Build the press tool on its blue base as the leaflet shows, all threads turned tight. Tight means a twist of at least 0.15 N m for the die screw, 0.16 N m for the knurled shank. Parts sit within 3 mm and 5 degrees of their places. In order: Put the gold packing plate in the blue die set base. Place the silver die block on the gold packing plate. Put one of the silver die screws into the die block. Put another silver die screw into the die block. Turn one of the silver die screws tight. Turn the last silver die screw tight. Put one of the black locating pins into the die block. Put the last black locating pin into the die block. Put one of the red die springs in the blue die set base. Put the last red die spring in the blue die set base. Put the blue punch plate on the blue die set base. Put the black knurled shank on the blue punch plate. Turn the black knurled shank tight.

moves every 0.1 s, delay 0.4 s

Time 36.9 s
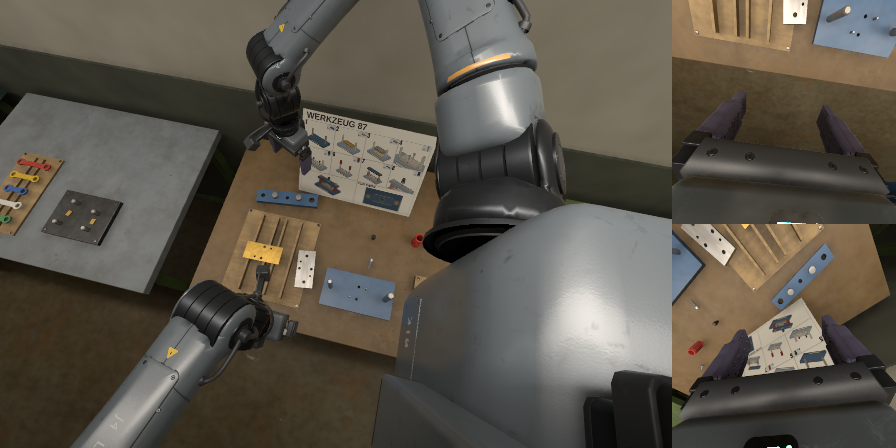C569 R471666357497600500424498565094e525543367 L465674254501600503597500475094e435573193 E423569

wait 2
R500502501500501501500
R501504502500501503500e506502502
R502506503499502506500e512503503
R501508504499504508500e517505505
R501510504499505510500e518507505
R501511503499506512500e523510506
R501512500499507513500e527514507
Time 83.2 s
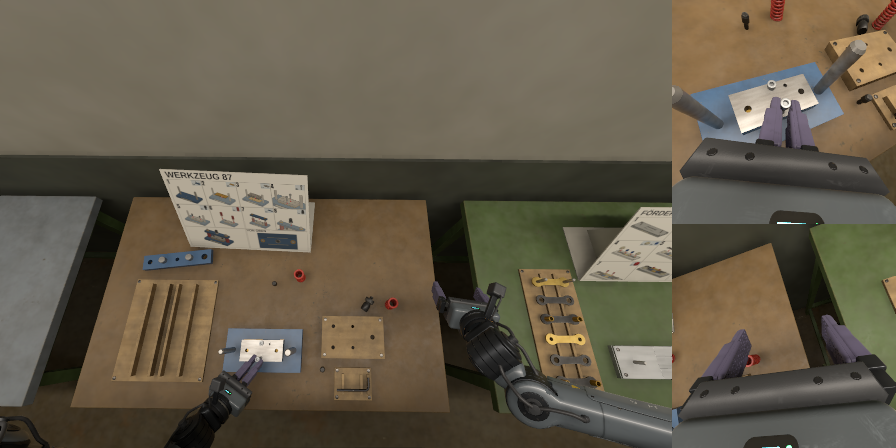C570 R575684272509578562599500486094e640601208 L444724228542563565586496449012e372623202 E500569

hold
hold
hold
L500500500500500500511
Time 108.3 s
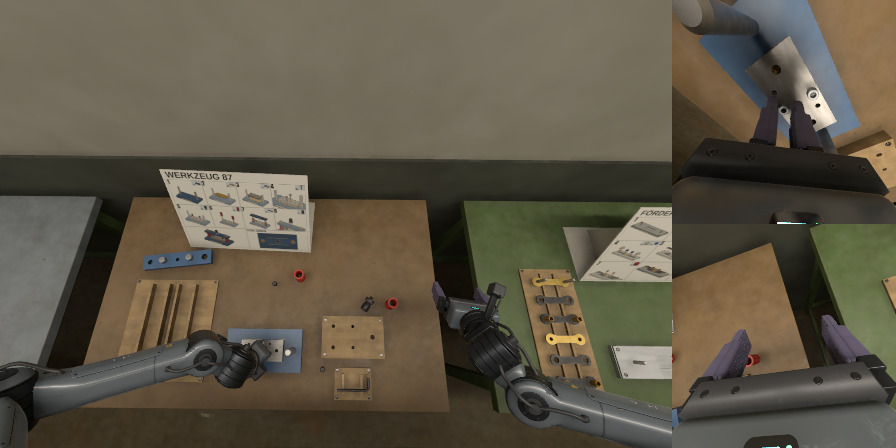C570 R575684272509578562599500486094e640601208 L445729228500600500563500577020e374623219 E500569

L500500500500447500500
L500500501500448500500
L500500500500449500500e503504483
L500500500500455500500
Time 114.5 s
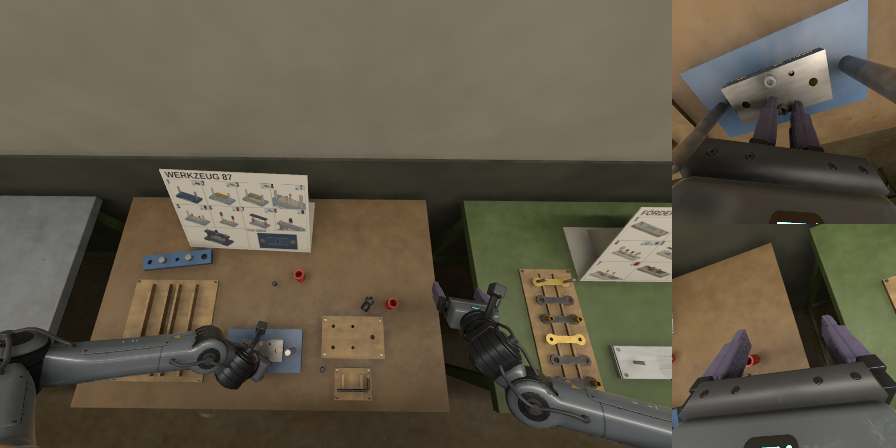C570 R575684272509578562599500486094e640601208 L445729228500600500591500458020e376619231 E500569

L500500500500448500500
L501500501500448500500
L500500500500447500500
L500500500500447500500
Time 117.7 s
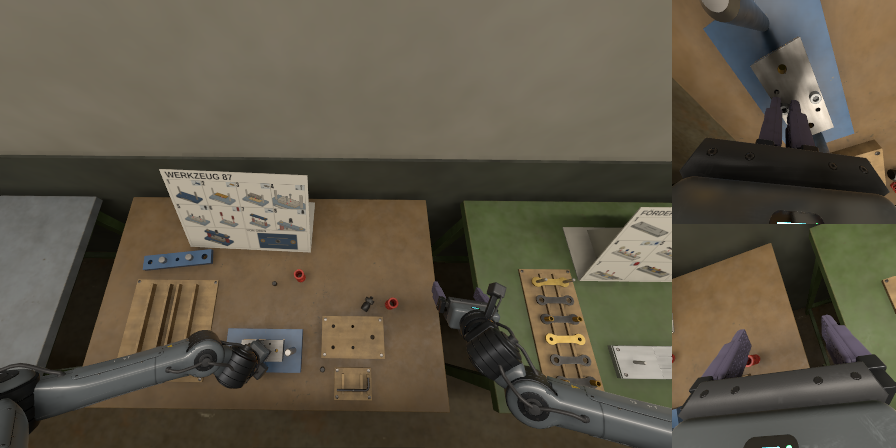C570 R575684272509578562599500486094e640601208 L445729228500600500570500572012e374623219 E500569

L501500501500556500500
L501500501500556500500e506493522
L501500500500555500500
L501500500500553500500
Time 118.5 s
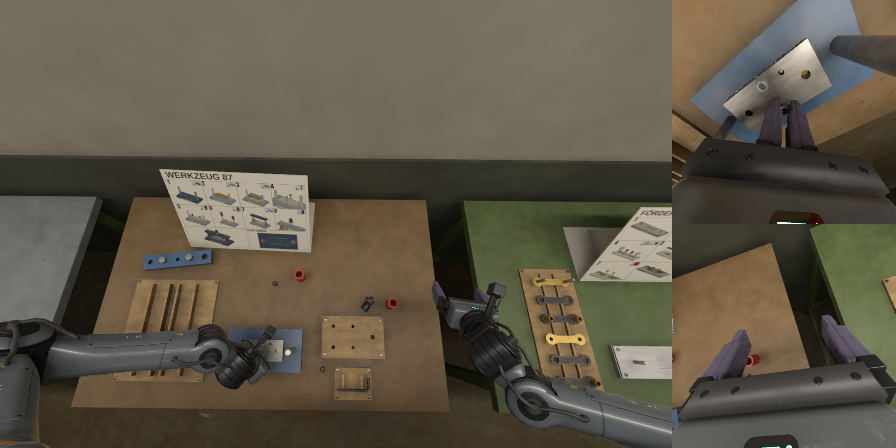C570 R575684272509578562599500485094e640601208 L444729228500600500561500421012e378618237 E500569

L500500500500535500500
L500500500500531500500
L500500500500528500500
L500500500500522500500
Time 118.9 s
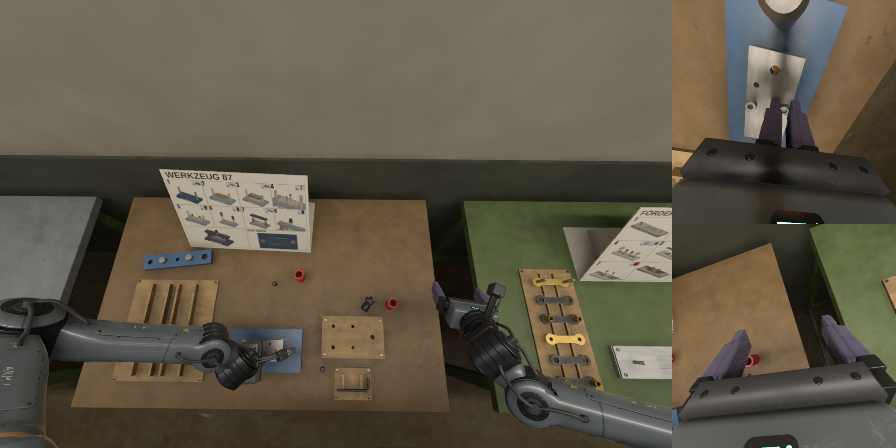C570 R575684272509578562599500486094e640601208 L445729228500600500495500400012e381615245 E500569

L500500500500515500511
L500500500500508500500
hold
hold
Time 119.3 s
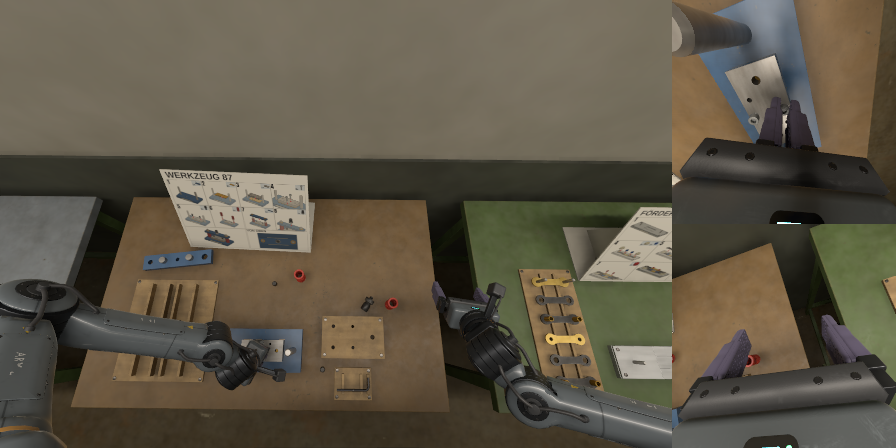C570 R575684272509578562599500486094e640601208 L445729228500600500449500414011e385613251 E500569

hold
hold
hold
hold
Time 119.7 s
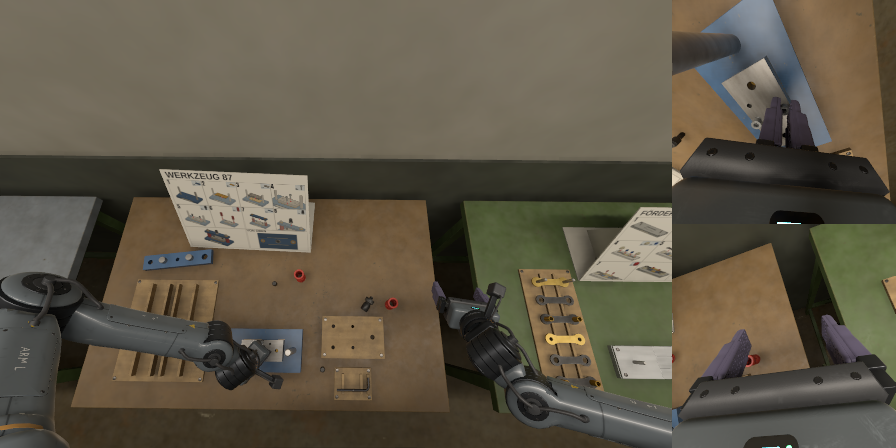C570 R575684272509578562599500486094e640601208 L445729228500600500438500421011e386612253 E500569

L500496500500490500500
L500493501500479500500
L500493501500468500500
L500495501500460500500
L500497501500456500500e490504485
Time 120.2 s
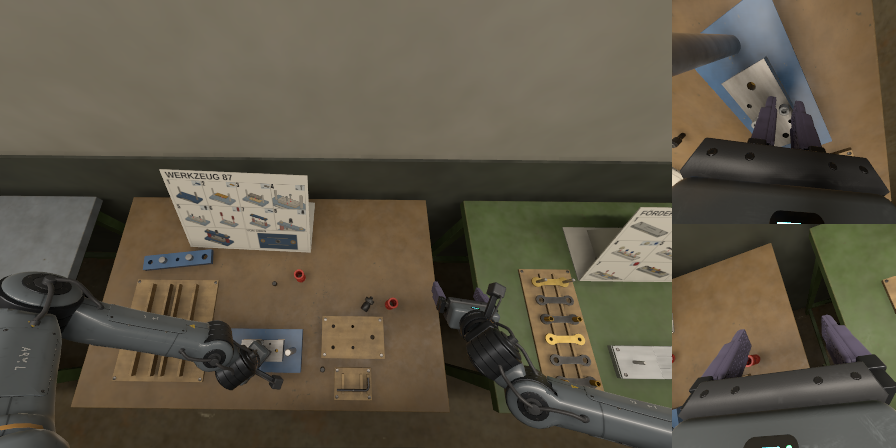C570 R575684272509578562599500486094e640601208 L445729228500600500443500418022e385612252 E500569

L500499502500455500500
L500499503500455500500
L500500503500454500500
L500500503500454500500
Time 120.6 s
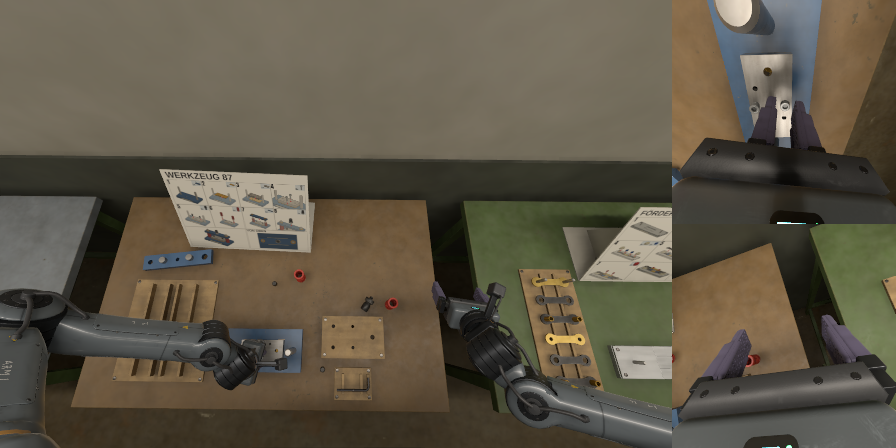C570 R575684272509578562599500486094e640601208 L445726229500600500488500401022e381613247 E500569

L500500504500455500500
L500499504500455500500
L500499503501455500503
L500500502500454500500
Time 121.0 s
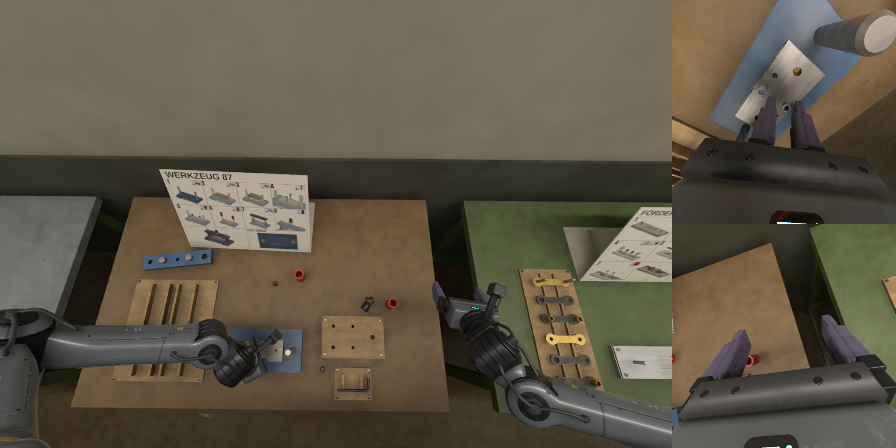C570 R575684272509578562599500486094e640601208 L445726230500600500555500416022e378615240 E500569

L500500503500454500500
L500500504500455500500e498504490
L500499503500455500500e499503491
L500499503500454500500
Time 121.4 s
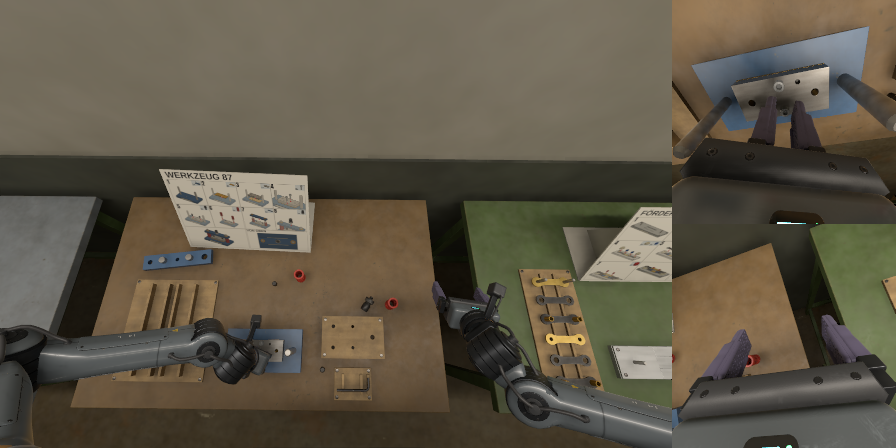C570 R575684272509578562599500486094e640601208 L445726231500600500596500471022e376618233 E500569

L500500503500455500500
L500500503500455500500
L500499503500455500500
L500500503500454500500
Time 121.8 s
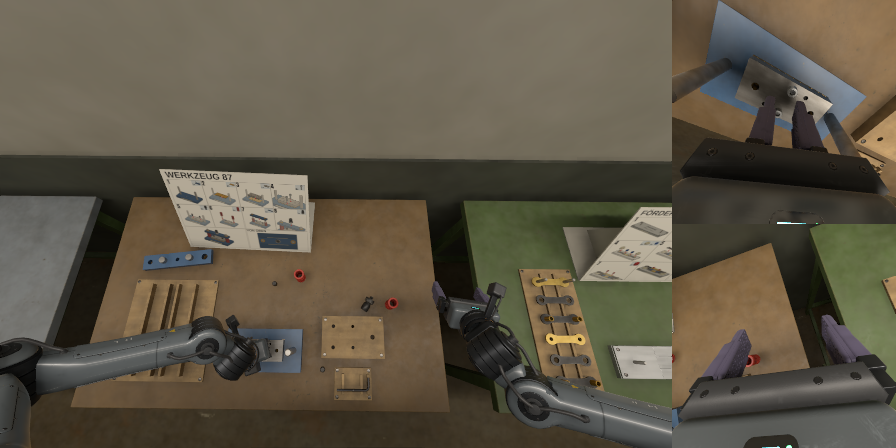C570 R575684272509578562599500486094e640601208 L445725233500600500592500540025e375620228 E500569

L500500503500454500500
L501499503500455500500
L500499503500455500500e502505491
L500500503500455500500
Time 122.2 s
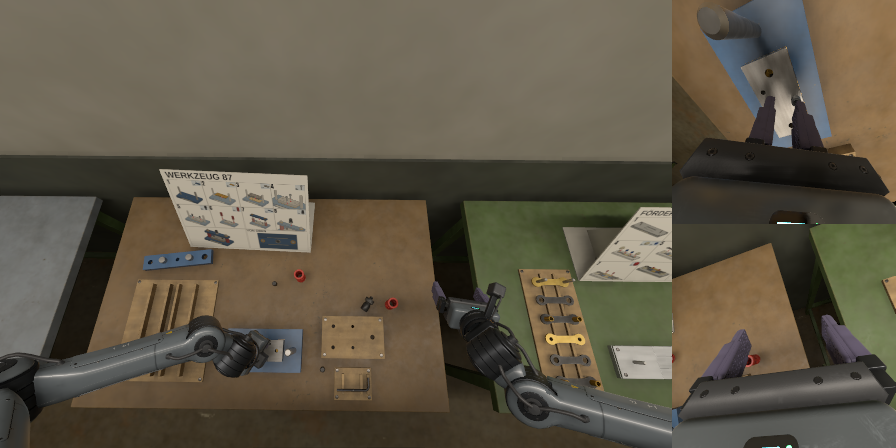C570 R575684272509578562599500486094e640601208 L445725234500600500545500590025e375622222 E500569

L500500503500454500500
L501500502500454500500
L501500503500455500500
L500499503500455500500
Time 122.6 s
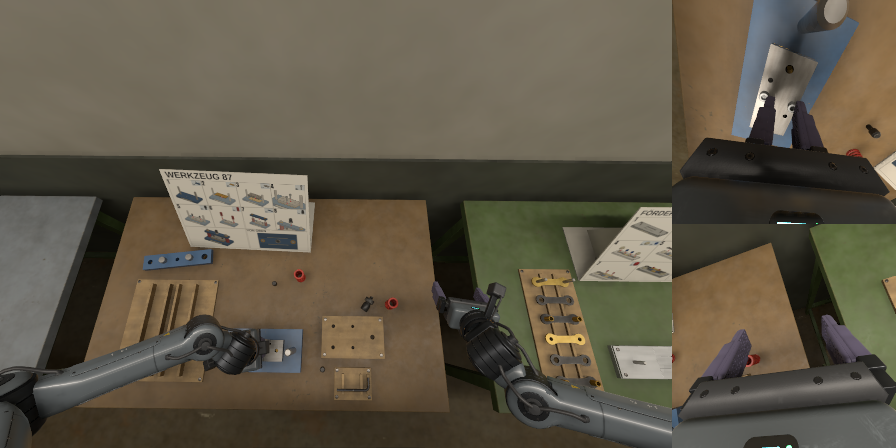C570 R575684272509578562599500486094e640601208 L445725236500600500476500597025e375624217 E500569

L499499503500455500500
L500500503500456500500e505506489
L500501503500459500500
L500505502500471500500
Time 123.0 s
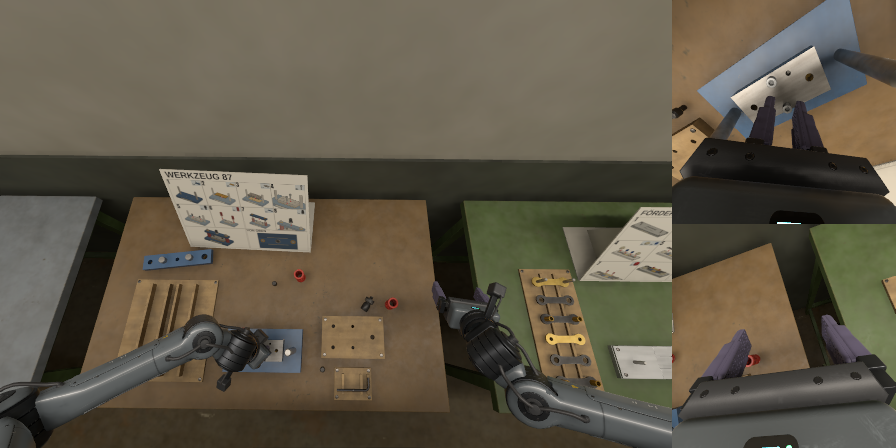C570 R575684272509578562599500486094e640601208 L445725237500600500419500559025e376627211 E500569

L500510500500484500500
L501508501500493500500
L500503501500498500500
hold
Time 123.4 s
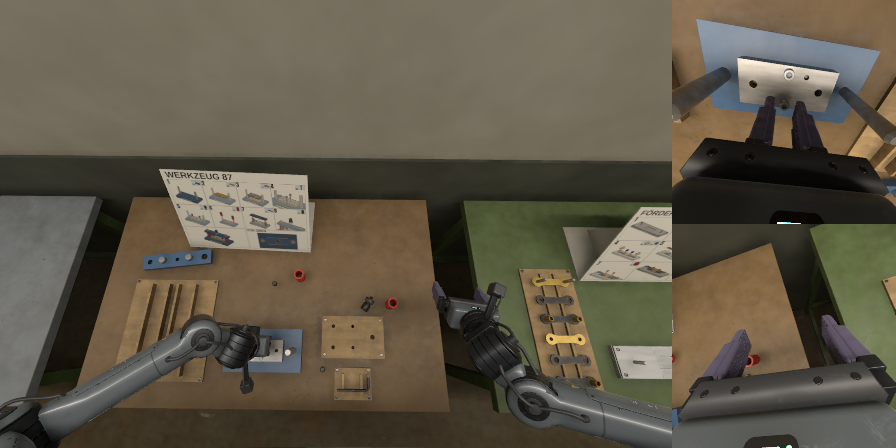C570 R575684272509578562599500486094e640601208 L445725238500600500400500499025e378629205 E500569

hold
L500500500500500500500
hold
hold
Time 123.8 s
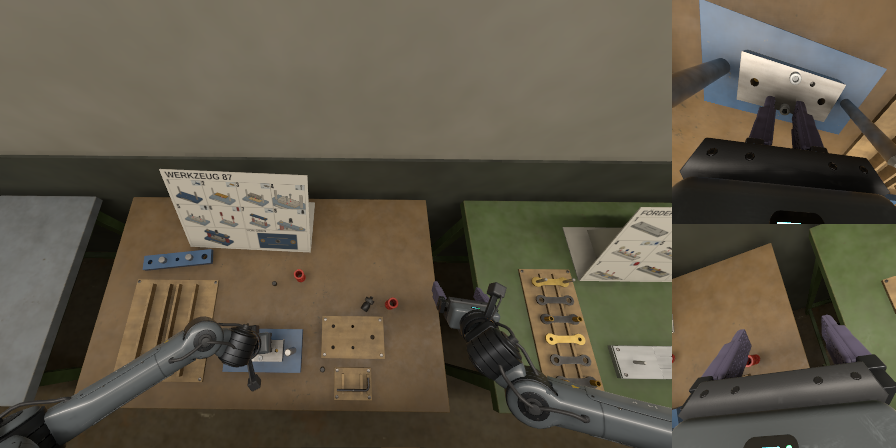C570 R575684272509578562599500486094e640601208 L445728238500600500401500489025e380631203 E500569

hold
L501499500500500500475
hold
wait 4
L501500500500502500500
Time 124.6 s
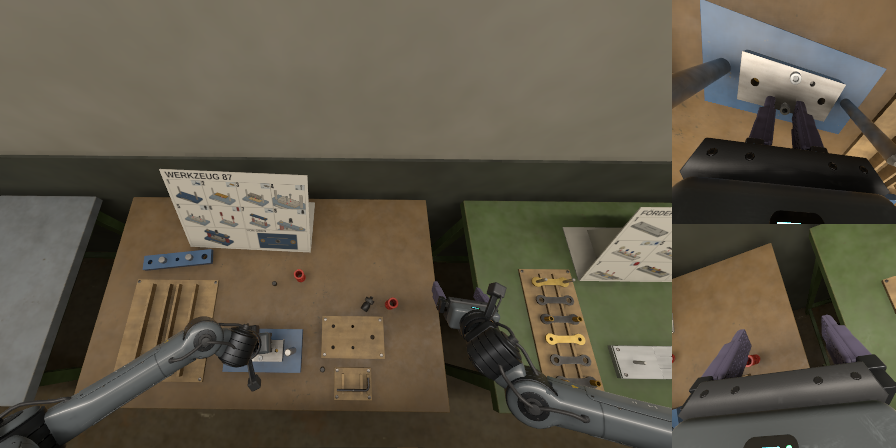C570 R575684272509578562599500486094e640601208 L445728238500600500401500489020e380631203 E500569

L501500500500515500500
L501500500500529500500
L501500500500541500500
L501500500500549500500
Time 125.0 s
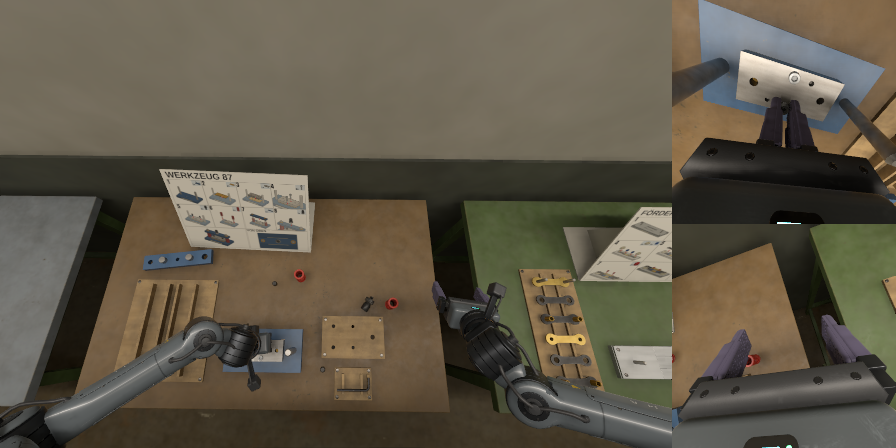C570 R575684272509578562599500486094e640601208 L445728238500600500401500489011e380631203 E500569

L501500500500552500500
L501500500500553500500e496492521
L501500500500553500500
L501500500500553500500
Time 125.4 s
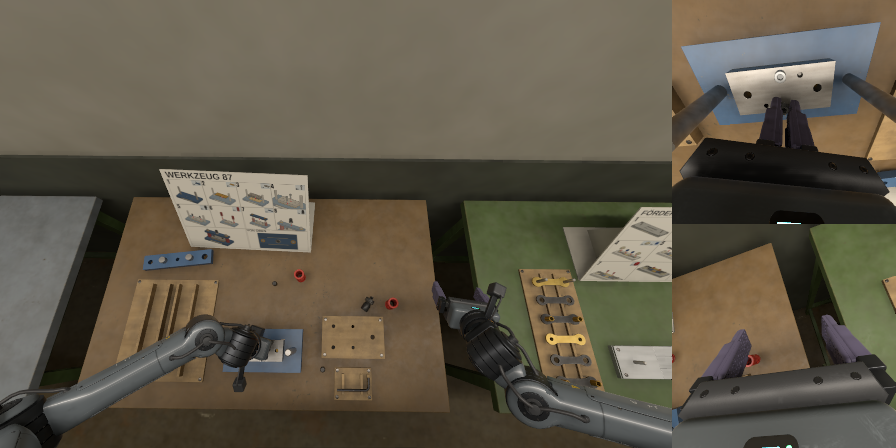C570 R575684272509578562599500486094e640601208 L445728238499600500408499538011e378629208 E500569

L501500500500553500500
L501500500500553500500
L501500500500553500500
L501500500500553500500e501493518
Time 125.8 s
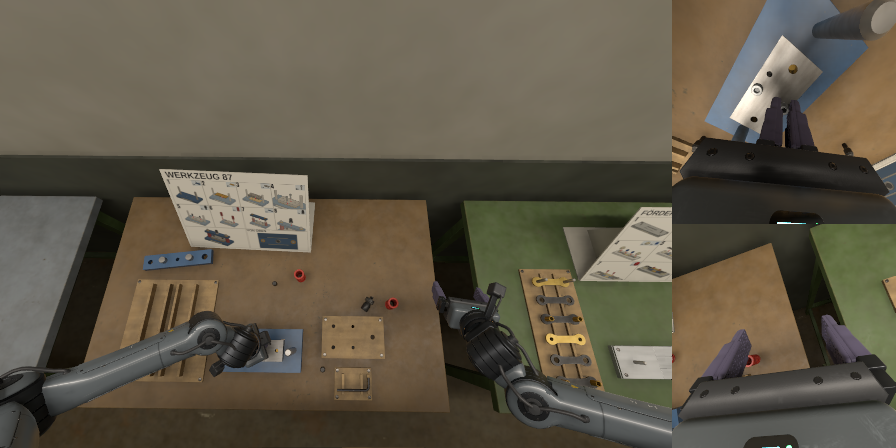C570 R575684272509578562599500486094e640601208 L445728238500600500464500593011e377626216 E500569

L501500500500553500500
L501500500500553500500
L501500500500553500500
L501500500500553500500
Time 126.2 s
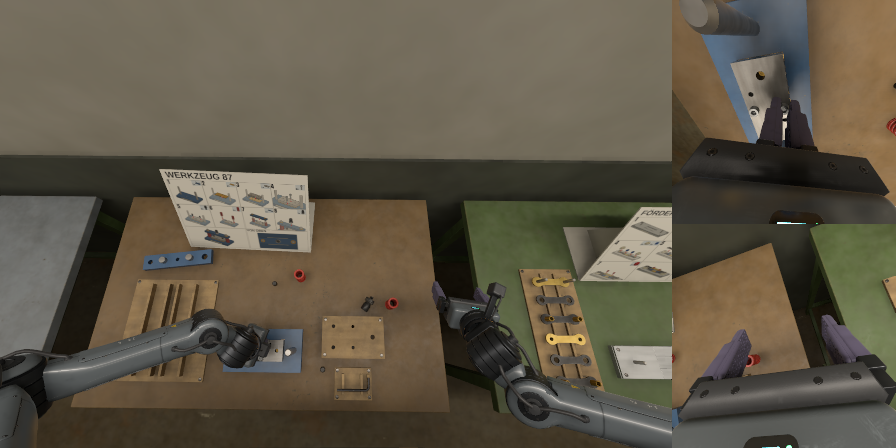C570 R575684272509578562599500486094e640601208 L445728238500600500544500590011e376623223 E500569

L501500500500553500500
L501500500500553500500e505493519
L501500500500553500500
L501500500500553500500
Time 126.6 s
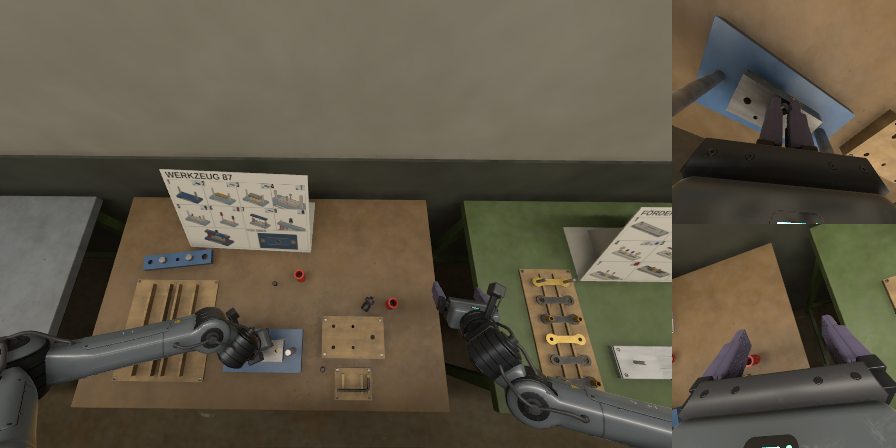C570 R575684272509578562599500486094e640601208 L445728238500600500596500529011e377620230 E500569

L501500500500553500500
L501500500500553500500
L501500500500553500500
L501500500500552500500e510492521
